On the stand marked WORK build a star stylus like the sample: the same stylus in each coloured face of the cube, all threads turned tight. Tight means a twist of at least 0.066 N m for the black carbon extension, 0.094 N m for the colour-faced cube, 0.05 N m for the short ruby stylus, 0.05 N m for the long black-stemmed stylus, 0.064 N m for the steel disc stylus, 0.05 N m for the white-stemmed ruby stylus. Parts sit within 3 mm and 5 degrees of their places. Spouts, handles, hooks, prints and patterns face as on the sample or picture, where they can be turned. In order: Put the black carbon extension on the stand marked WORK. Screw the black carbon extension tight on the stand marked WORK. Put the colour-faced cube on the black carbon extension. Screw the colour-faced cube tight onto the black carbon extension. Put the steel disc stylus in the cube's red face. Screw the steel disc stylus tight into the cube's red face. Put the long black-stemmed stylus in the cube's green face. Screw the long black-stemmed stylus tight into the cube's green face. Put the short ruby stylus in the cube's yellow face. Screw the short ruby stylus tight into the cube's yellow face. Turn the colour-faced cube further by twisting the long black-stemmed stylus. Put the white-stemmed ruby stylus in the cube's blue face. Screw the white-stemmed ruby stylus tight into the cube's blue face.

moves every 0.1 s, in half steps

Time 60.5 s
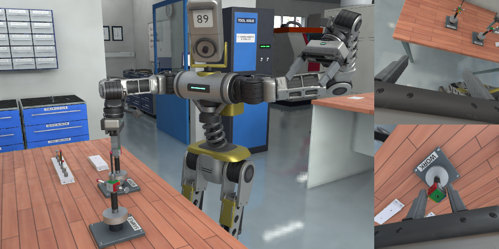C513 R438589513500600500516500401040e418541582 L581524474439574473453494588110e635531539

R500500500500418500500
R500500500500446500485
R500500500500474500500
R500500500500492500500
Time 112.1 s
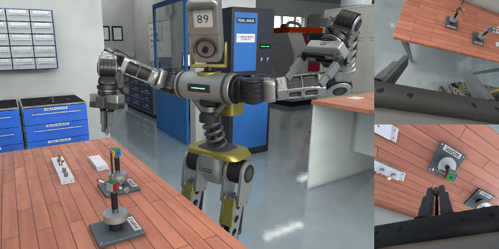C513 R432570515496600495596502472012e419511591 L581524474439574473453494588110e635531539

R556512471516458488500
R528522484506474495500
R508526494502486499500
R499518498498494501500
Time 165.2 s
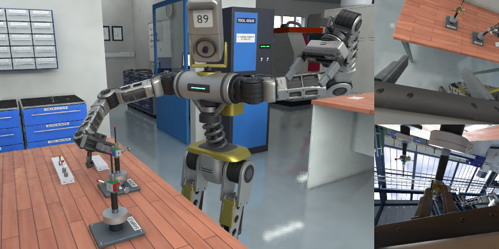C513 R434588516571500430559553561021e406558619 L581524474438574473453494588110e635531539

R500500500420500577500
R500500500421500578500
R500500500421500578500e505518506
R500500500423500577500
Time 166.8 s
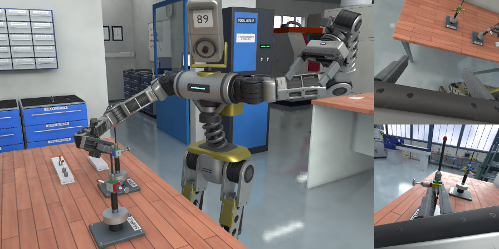C513 R434588516572500430436460434011e413577623 L581524474439574473453494588110e635532539

hold
hold
R502500499534500465500
R502500499569500432500
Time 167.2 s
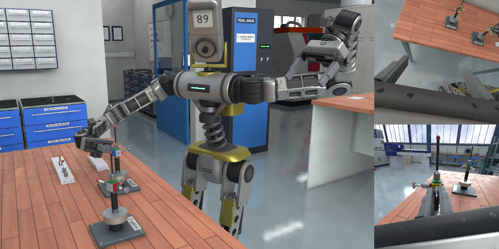C513 R434588516572499430431484429011e413576623 L581524474439574473453494588110e635532539

R500500500581500421500e486470501
R500500500581500421500
R499500498581500421500
R499500498581500421500
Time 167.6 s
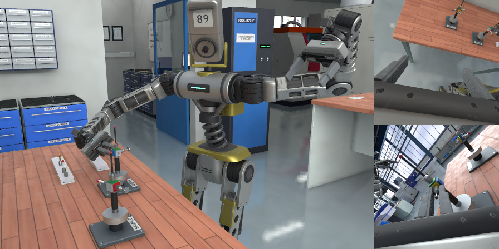C513 R434588516572499430447565445012e410571623 L581524474439574473453494588110e635531539

R499500498581500421500
R499500498581500421500e490474493
R499500498581500421500
R499500498581500421500
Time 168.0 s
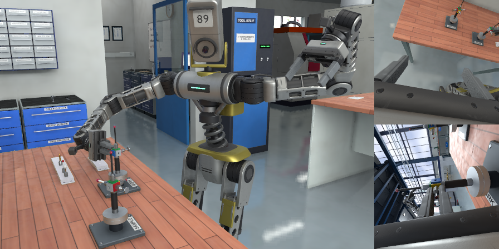C513 R434588516572499430501600500012e408565621 L581524474438574473453494588110e635531539

R499502498582500419500
R499502498582500419500e492470493
R499502498581502421500
R499502498582500422500
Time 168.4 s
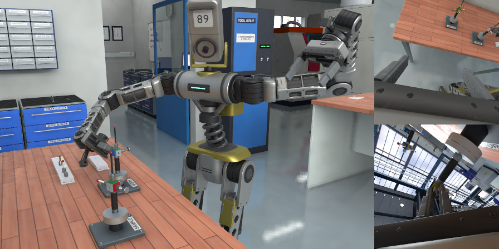C513 R434587516572500430554564555012e406559620 L581524474438574473453494588110e635531539

R499502498581500421500
R499502498582500419500
R499502498582500419500
R500502500581500421500e496476485
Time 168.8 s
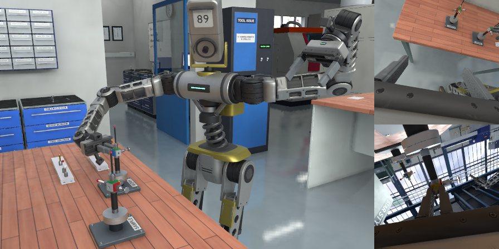C513 R434587516572499430568482571012e405555618 L581524474438574473453494588110e635531539

R500502500581500421500
R500502500581500421500
R500502500581500421500
R500502500582500419500e499474486
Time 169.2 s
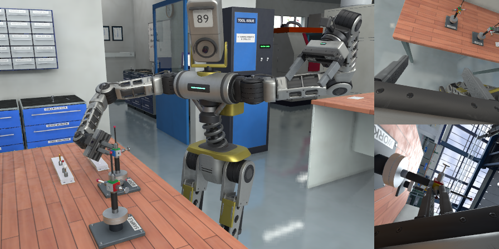C513 R434587516571500430535413536012e405550615 L581524474438574473453494588110e635531539

R500502500582500419500
R500502500581500421500
R500502500581498421500
R500502500574498425500e503476478
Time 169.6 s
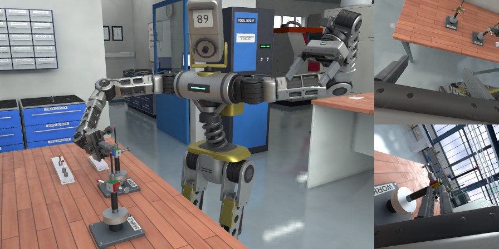C513 R434588516572499430477406477012e405545611 L581524474438574473453494588110e635532539

R500500500548500454500
R500500500518500484500
hold
hold
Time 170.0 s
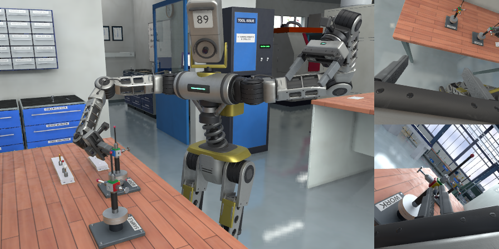C513 R434588516572500430465414464012e405543609 L581524474438574473453494588110e635532539

R500500500502500499521
hold
hold
hold
R498500501498500501500
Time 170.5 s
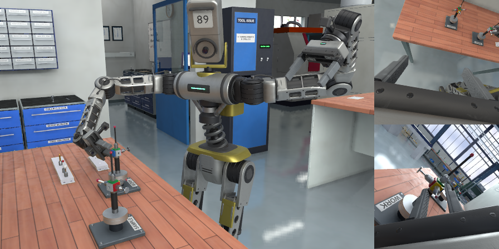C513 R434588516572500430464414464033e405543609 L581524474439574473453494588110e635532539

R495500506490500510500
R488500511480500520500
R480500520463500537500
R473500527448500554500
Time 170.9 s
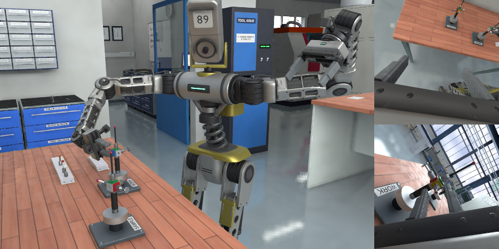C513 R430588519571500430485403484033e405544612 L581524474438574473453493588110e635532539

R473494527442498566500e495512544
R476486525442496576500
R485478516446492582500
R493472508449490585500
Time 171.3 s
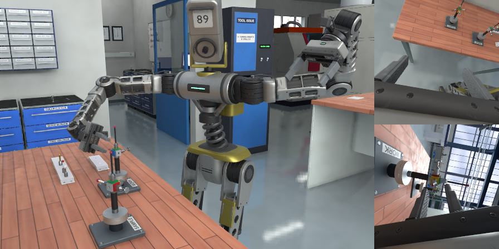C513 R426584524571512431541413527033e404543621 L581524474439574473453494588110e635532539

R500468500450484587500
R502470499453480587500
R504472495455474588500
R506474495460468587500
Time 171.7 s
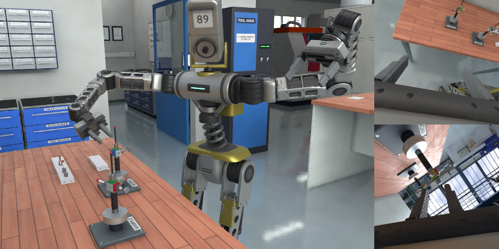C513 R426578523567535435574471560033e404536626 L581524474439574473453494588110e635532539

R508474494461462586500e505452494
R505474494463456585500
R505476494465450583500
R508478494468446581500
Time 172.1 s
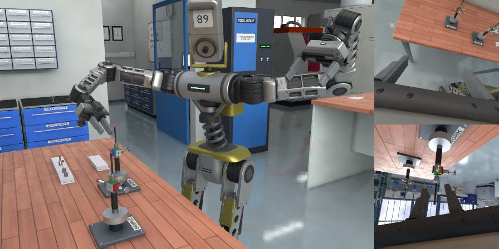C513 R428572522558559443546534582033e405526623 L581524474439574473453494588110e635532539

R510478493473440577500
R508478491476436575500
R508476491478430571500
R510476493481426569500e519460459
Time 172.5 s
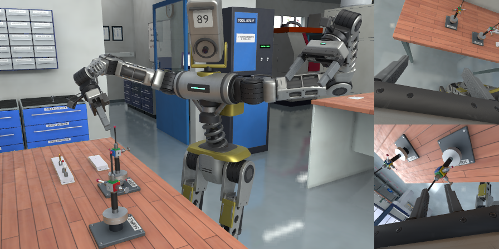C513 R430567520544579457475557578033e408517617 L581524474439574473453494588110e635532539

R508476491486422565500e523460453
R510476490490418560500e525466449
R512476489493414555500
R512476489498412551500
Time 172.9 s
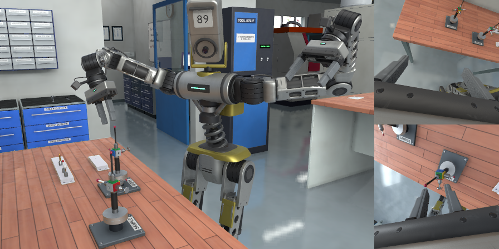C513 R432561518527593474414535537033e413510606 L581524474439574473453494588110e635532539

R513476488503408548500
R515474486505406544500
R517476483506408535500
R519480481511412529500e543486443
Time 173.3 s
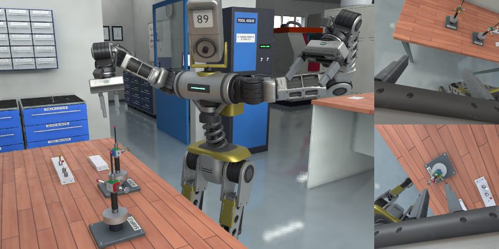C513 R436556515509599491405506470033e421506593 L581524474439574473453494588110e635532539

R516496485511424522500e536492451
R512512489509438516500
R504522495506456508500
R500522500504474505500
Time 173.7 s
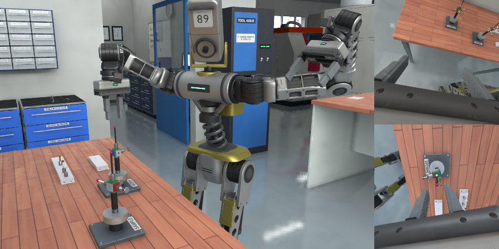C513 R438558513500600499425500434033e427506584 L581524474439574473453494588110e635531539

R500514500501488502500
hold
R500500500
hold
R500502500
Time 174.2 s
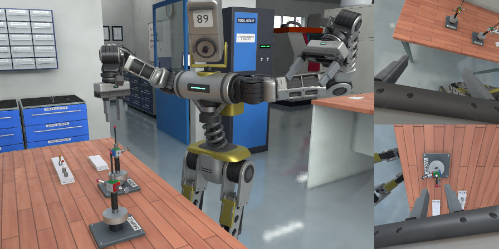C513 R438560513500600500427500431033e426507584 L581524474439574473453494588110e635531539

R500512500
R500526500
R500548500
R500568500
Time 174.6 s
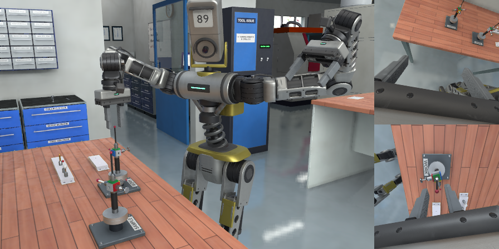C513 R438568513500600500427500431033e425510584 L581524474438574473453494588110e635531539

R500578500
R499574498
R500554500
R500534500500500500489
